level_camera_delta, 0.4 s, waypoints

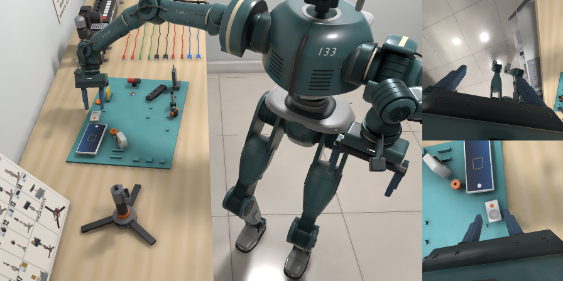R -438 975 1139, 2 87 -49, -100 0 -3, 46. L 312 653 532, 0 100 0, -85 0 53, 110. Base. Camera 1025, 0 71 70, 100 0 0

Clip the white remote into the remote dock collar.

R499530499505498502500 L500500500 B500500500
